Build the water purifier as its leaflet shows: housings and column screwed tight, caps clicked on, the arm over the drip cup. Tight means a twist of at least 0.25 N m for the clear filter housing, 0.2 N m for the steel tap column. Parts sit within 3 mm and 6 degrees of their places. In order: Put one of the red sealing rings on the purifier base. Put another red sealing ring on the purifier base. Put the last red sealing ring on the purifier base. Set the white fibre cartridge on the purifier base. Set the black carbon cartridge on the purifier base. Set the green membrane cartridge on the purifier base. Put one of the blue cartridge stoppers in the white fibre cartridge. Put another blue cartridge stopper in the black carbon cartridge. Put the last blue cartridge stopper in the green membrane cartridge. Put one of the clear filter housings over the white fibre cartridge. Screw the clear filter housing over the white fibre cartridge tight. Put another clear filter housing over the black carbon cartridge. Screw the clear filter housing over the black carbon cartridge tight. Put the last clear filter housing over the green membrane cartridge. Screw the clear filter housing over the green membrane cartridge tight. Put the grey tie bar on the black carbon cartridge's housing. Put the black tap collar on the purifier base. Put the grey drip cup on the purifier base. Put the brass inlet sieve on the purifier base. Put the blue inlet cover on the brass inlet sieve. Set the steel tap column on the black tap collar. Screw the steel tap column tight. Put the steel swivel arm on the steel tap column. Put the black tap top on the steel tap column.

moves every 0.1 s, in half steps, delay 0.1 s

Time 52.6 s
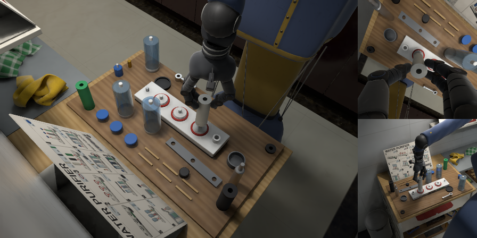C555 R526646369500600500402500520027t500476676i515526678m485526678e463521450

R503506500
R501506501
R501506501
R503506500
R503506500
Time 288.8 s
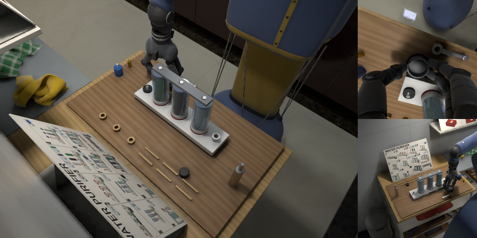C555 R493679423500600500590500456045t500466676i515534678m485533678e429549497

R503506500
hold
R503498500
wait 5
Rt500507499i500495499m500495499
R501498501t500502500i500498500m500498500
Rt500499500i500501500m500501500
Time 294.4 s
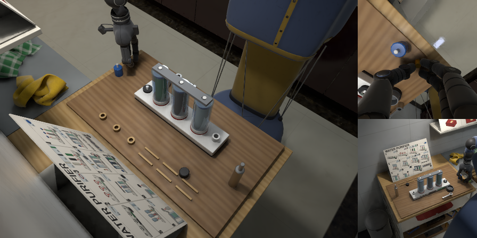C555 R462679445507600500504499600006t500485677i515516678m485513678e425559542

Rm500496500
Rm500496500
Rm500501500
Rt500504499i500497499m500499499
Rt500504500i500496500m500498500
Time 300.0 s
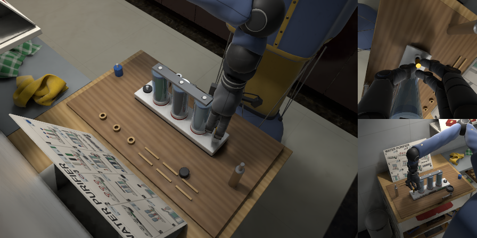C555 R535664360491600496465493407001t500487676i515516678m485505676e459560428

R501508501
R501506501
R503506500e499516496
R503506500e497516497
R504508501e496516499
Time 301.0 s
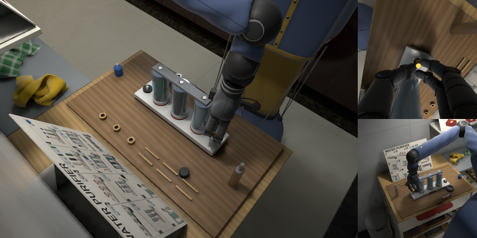C555 R535669360491600496465493407001t500487676i515516678m485505676e458565427

R503506500
hold
hold
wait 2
Rt500502499
Rt500501500i500498499
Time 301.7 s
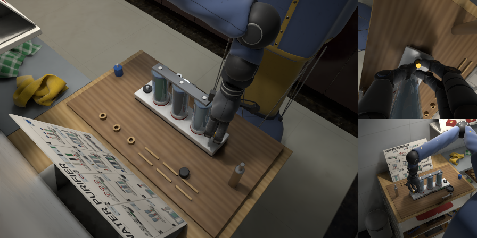C555 R535671360491600495465493407001t500487676i515516678m485505676e458565427

Rt500499500i500501500
Rt500498500i500502500m500502500
Rt500497500i500503500m500504500
Rt500496500i500504500m500505500
Rt500494500i500505500m500512501
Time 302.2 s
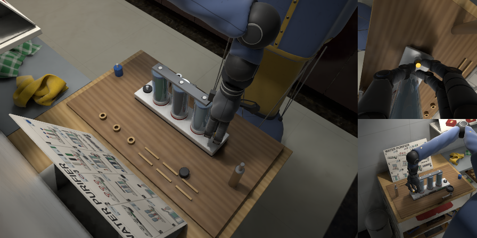C555 R535670360491600495465493407007t500484676i515519678m485508676e458565427

Ri500502500m500511501
Rm500509501
Ri500499500m500505501
hold
Ri500499500
hold
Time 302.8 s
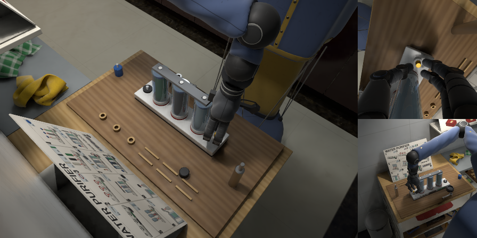C555 R535670360491600495465493407018t500479676i515520678m485519678e458565427

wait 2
R503488500t500497500i500503500m500503500
R503472500t500489500i500510500m500511500
R503440500i500510500e504454513
R504408501e512422520
R506386503e516406527
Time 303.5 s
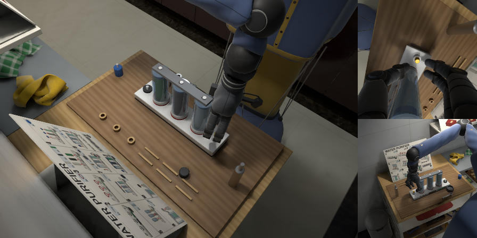C555 R535659360491599495465492407038t500469676i515529678m485529678e459555429

R501378504e516402535
R490378513500492500500e506410548
R475386526500478500500e491420567
R448414548501458499500e463446590
R426446565504440499500e441468610
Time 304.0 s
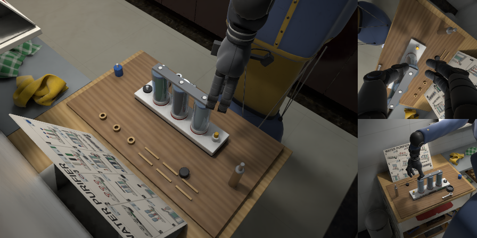C555 R529629367492599493481492402040t500468676i515530678m485530678e458532446

R415474574504432499500e444466624
R416492575504432499500e446478623
R416496578504430499500e443502620
R414498581506428500500e441518618
R411498581504428501500e447522618
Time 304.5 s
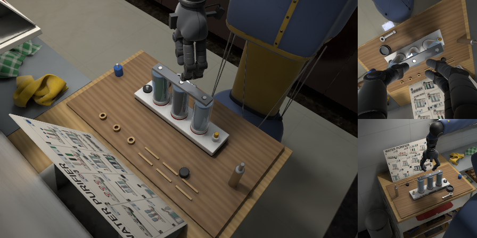C555 R506626388498600493545495411040t500468676i515530678m485530678e443529480

R412498579504428501500e455522612
R416504578504430501500e462526605
R421512573506434503500e476514599
R419534572506434503500e486506595
R418564574504432504500e477530589
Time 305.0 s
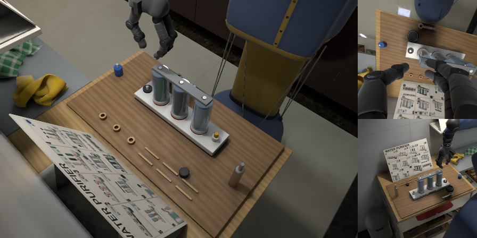C555 R482630408502600496590497457040t500468676i515530678m485530678e434533509

R415590576504430504500e466560584
R412608579504430504500e465576583
R415612579501430504500e472578581
R422608575503434506500e474576575
R433590563502444507500e483564564
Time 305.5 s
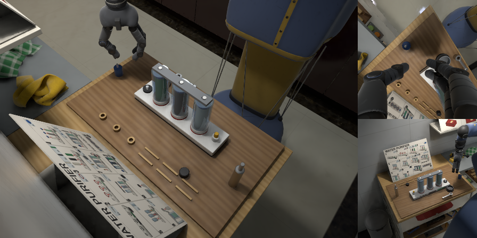C555 R458658429501600499598499520040t500468676i515530678m485530678e426551531

R458558540501462504500
R481526520500480503500
R494508506
hold
R503498500
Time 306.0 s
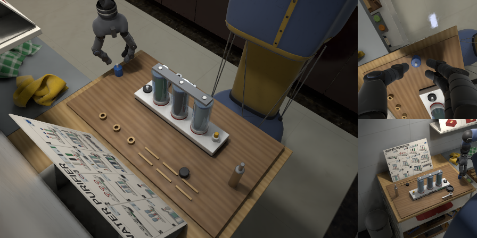C555 R452667435500600500592500538040t500468676i515530678m485530678e425557537

hold
hold
R500508497501498501500
R499522496
R497530494
R496530496
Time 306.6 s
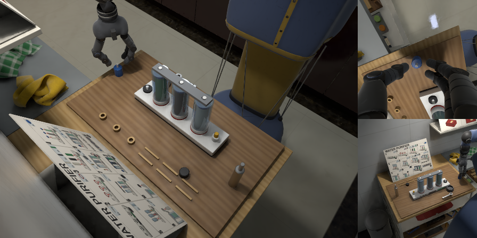C555 R451671435500600500592500539040t500468676i515530678m485530678e424559535

R499528499
R503524500t500504500i500496500m500496500e496512501
R504516501i500495500m500495500e499506501
R503508500t500505500i500495500
R503502500t500504500i500495500m500495500
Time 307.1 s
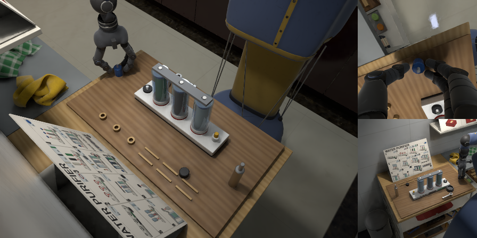C555 R450678434499600500592500539033t500471676i515527678m485527678e424561533

Rt500504500i500495500m500495500
Rt500504500i500495500
Rt500504500i500495500m500495500
Rt500499500i500500499m500495500
hold
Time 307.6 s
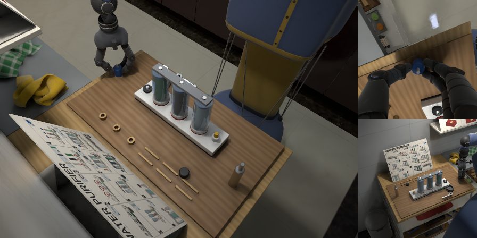C555 R450678434499600500592500539024t500475677i515522679m485521678e424561533

Rt500509497i500492498m500495498
Rt500518494i500487496m500491496
R503496500t500513496i500491498m500495498
R503488500t500514495i500490497m500492497
R504472499500498500500t500515494i500487496m500490496
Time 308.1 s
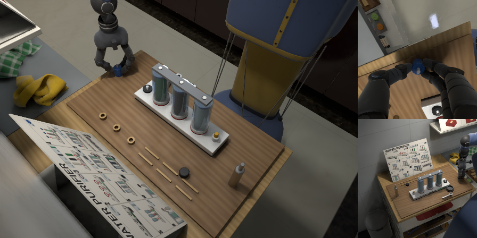C555 R450678434499600500592500539021t500477676i515521678m485520678e424561533

R511440491500488500500t500516494i500486495m500489496
R524408481500474500500t500516494e511456494
R546384461500450500500t500517494i500485495m500488496e518432470
R566374444500426500500t500520492i500483494m500486495e525420446
R577374435503414500500t500522491i500481493m500484494e529416433
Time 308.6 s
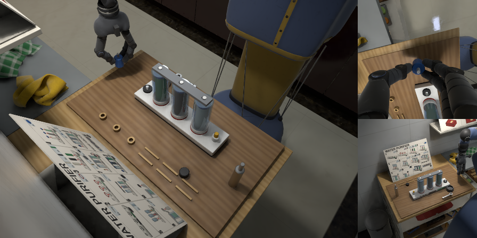C555 R457656428499600499577501563020t500477676i515521678m485520678e428546527

R581372434503408500500t500523491m500483494e536414432
R581376431501406499500e541414431
R581384431501406499500i500480493e546416433
R582412432501406499500e543432430
R582444432501406499500e543442427
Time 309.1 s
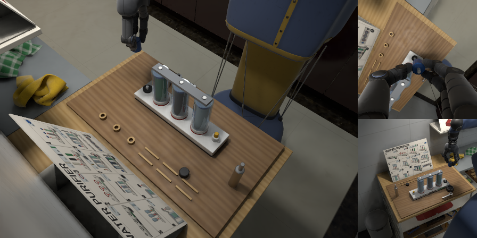C555 R478625410499600500502500600020t500478676i515521678m485519678e440523508

R581474431500406497500e554434430
R579490432499406499500e554442430
R581496434499408499500e545464424
R581498434499408499500e540478422
R581500434499408499500e541482423
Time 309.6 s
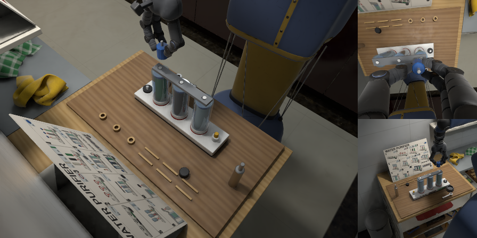C555 R500620392499600501424499565020t500478676i515521678m485519678e455508485

R581498434499406499500e545482424
R581498434499406499500e550482426
R581500434499408499500e552484426
R581508434499408499500e554488424
R580522435499408499500e555496423
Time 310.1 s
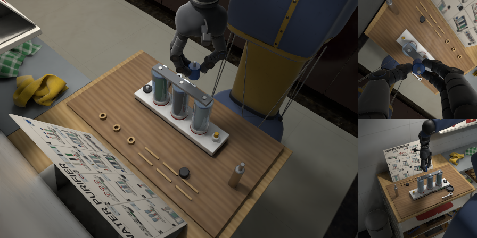C555 R521620374499600501402499483020t500478676i515521678m485519678e471502463

R573556439499414499500e545514416
R564590448499426499500e534534410
R543612464499450499500e511550419
R522620483497474500500e493564432
R508616497497490500500e481566448
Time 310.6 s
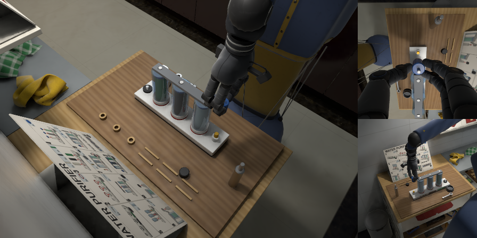C555 R536641360499600502432501426020t500478676i515521678m485519678e480511441

R504602501e479562458
R501570501e483546472
R501538501e488528486
R501518501t500522491i500479492e491516494
R503510503t500517493i500483493m500487495e493512496
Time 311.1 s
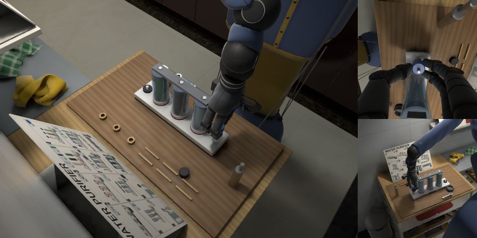C555 R537662360499600501434500425020t500478676i515521678m485519678e477520434

R501506501t500515495i500485494m500489496e494508497
R503504500e497506497
R503502500
hold
hold
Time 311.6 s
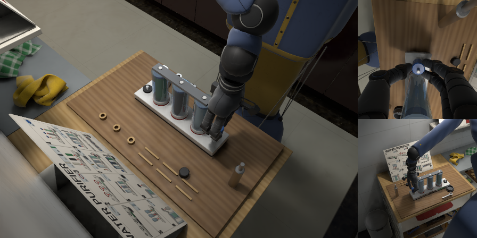C555 R537663360499600500434500425020t500477677i515521678m485519678e477521433

hold
R503500500499500499500
hold
R503504500
R503506500
R503508500
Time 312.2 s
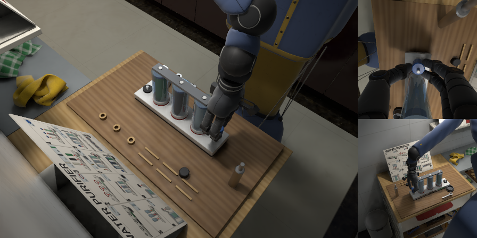C555 R537664360500600500434500425020t500477677i515521678m485519678e476522433

R503506500
R504506501
R503506500
R503506500
R503506500
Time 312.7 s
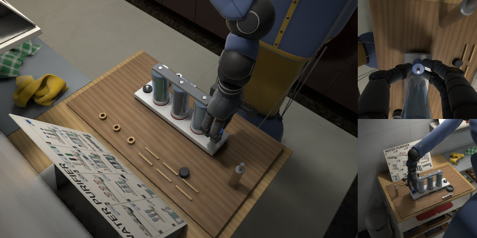C555 R537667360500600500434500425020t500477677i515521678m485519678e476524432

R503506500
R503508500
R501508501
R501506501
R504506501
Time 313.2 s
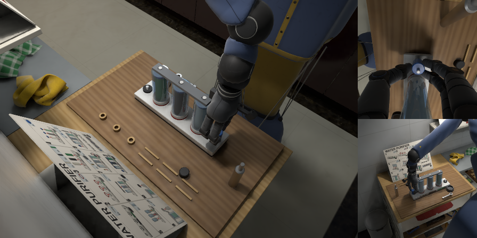C555 R537669360500600500434500425020t500477677i515521678m485519678e476525431

R504506501
R503506500
R503506500
hold
R503498500t500519492i500483493m500487495
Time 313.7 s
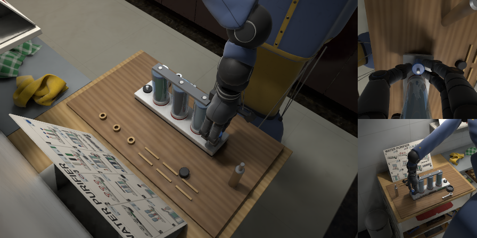C555 R537671360500600500434500425020t500477677i515520677m485519678e476526430

hold
hold
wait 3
R503502500t500515494i500485494m500490496
R503508500
R503510500t500518493i500484494m500488496
